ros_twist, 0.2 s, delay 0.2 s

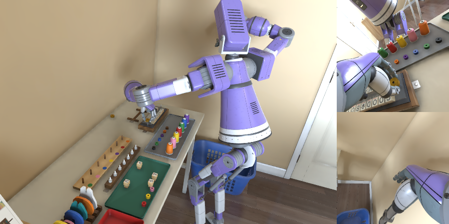R 452 -355 441, 0 0 -100, 100 0 0, 96, tips 15 -12 123, 21 106 124, 4 106 125, -13 107 122. L 385 297 69, 0 -1 -100, 71 71 -1, 20, tips 16 -29 124, 24 -63 126, 6 -63 125, -10 -44 55. Base. Camera -760 1062 893, 68 -55 -48, -59 -80 8

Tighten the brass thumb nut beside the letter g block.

right_twist: {linear: {x: 0.000, y: 0.000, z: 0.000}, angular: {x: 0.00, y: 0.00, z: 0.00}}
right_gripper: {position: 0.096}
right_thumb: {thumb_x: 0.000, thumb_y: 0.000, thumb_z: 0.000}
right_index: {index_x: 0.000, index_y: 0.000, index_z: 0.000}
right_middle: {middle_x: 0.000, middle_y: 0.000, middle_z: 0.000}
right_ring: {ring_x: 0.000, ring_y: 0.000, ring_z: 0.000}
left_twist: {linear: {x: 0.000, y: 0.000, z: 0.000}, angular: {x: 0.00, y: 0.00, z: -0.03}}
left_gripper: {position: 0.005}
left_thumb: {thumb_x: 0.000, thumb_y: 0.000, thumb_z: 0.000}
left_index: {index_x: 0.000, index_y: 0.000, index_z: 0.000}
left_middle: {middle_x: 0.000, middle_y: 0.000, middle_z: 0.000}
left_ring: {ring_x: 0.000, ring_y: 0.000, ring_z: 0.000}
cmd_vel: {linear: {x: 0.000, y: 0.000}, angular: {z: 0.00}}
